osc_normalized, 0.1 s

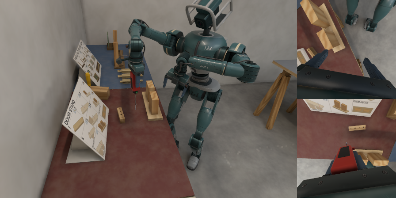R 552 -156 299, 0 -1 -100, -49 -87 1, 42. L 391 -2 236, -8 -20 -98, -10 98 -19, 110. Base. Camera 1243 400 822, -68 -46 -58, -58 81 3

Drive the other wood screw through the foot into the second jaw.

[0.000, 0.000, 0.000, 0.000, 0.000, 0.000, 0.42, -0.061, -0.058, 0.006, -0.046, -0.161, -0.054, -1.00, 0.000, 0.000, 0.000]
